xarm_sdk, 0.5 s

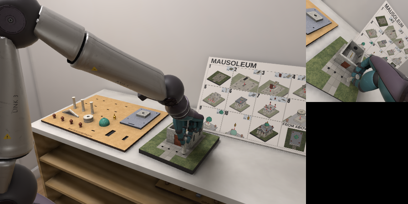R 495 -216 75, 2 -5 -100, 100 -6 2, 1, tips 15 37 124, 24 52 125, 6 54 125, -10 43 56, -22 42 51. Base. Camera -121 -458 486, 79 46 -40, 50 -86 0
arm.set_servo_cartesian([494.8, -216.2, 74.7, 178.6, 2.8, 86.5])
arm.set_gripper_position(9)
arm.move_thumb(14.7, 37.2, 123.9)
arm.move_index(23.8, 52.0, 124.8)
arm.move_middle(5.7, 54.4, 125.4)
arm.move_ring(-10.0, 43.1, 55.8)
arm.move_little(-21.9, 41.7, 51.1)
base.move(0.0, 0.0, 0.0)

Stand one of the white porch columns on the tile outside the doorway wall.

arm.set_servo_cartesian([494.5, -216.5, 67.1, 178.6, 2.8, 86.5])
arm.set_gripper_position(0)
arm.move_thumb(14.3, 45.4, 121.5)
arm.move_index(22.1, 47.8, 122.8)
arm.move_middle(6.0, 49.2, 122.4)
arm.move_ring(-10.1, 43.4, 55.6)
arm.move_little(-21.4, 41.3, 51.1)
base.move(0.0, 0.1, 0.0)
